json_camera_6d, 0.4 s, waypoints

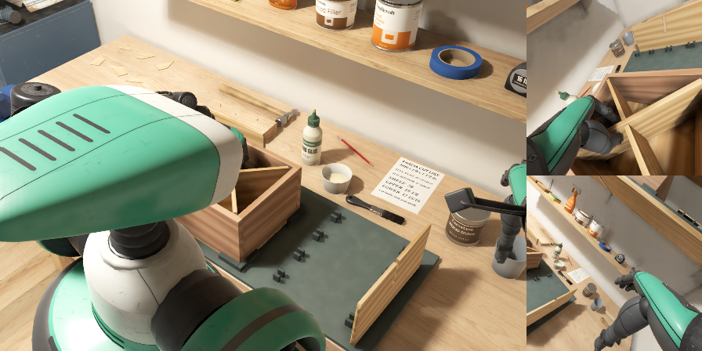R 338 57 763, 10 49 86, 31 -84 45, 96, tips 15 -12 123, 21 106 124, 4 106 125, -13 107 122, -28 104 102. L -78 -16 1395, 4 81 58, -99 11 -9, 5, tips 15 -34 125, 24 -54 126, 6 -55 126, -10 -42 56, -22 -42 51. Base. Camera 1062, 0 -75 -66
{"right": {"position": [0.338, 0.057, 0.763], "rotation": [-0.947, -0.221, 0.232, 0.305, -0.841, 0.447], "gripper": 0.096, "thumb": [0.015, -0.012, 0.123], "index": [0.021, 0.106, 0.124], "middle": [0.004, 0.106, 0.125], "ring": [-0.013, 0.107, 0.122], "little": [-0.028, 0.104, 0.102]}, "left": {"position": [-0.078, -0.016, 1.395], "rotation": [0.139, 0.570, -0.810, -0.990, 0.110, -0.093], "gripper": 0.005, "thumb": [0.015, -0.034, 0.125], "index": [0.024, -0.054, 0.126], "middle": [0.006, -0.055, 0.126], "ring": [-0.010, -0.042, 0.056], "little": [-0.022, -0.042, 0.051]}, "base": [0.000, 0.000, 0.000]}

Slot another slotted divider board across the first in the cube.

{"right": {"position": [0.338, 0.057, 0.762], "rotation": [-0.947, -0.214, 0.239, 0.304, -0.839, 0.451], "gripper": 0.096, "thumb": [0.015, -0.012, 0.123], "index": [0.021, 0.106, 0.124], "middle": [0.004, 0.106, 0.125], "ring": [-0.013, 0.107, 0.122], "little": [-0.028, 0.104, 0.102]}, "left": {"position": [-0.078, -0.035, 1.378], "rotation": [0.139, 0.569, -0.811, -0.990, 0.109, -0.093], "gripper": 0.012, "thumb": [0.015, -0.031, 0.124], "index": [0.024, -0.058, 0.126], "middle": [0.006, -0.059, 0.126], "ring": [-0.011, -0.043, 0.056], "little": [-0.021, -0.041, 0.052]}, "base": [0.000, 0.000, 0.000]}
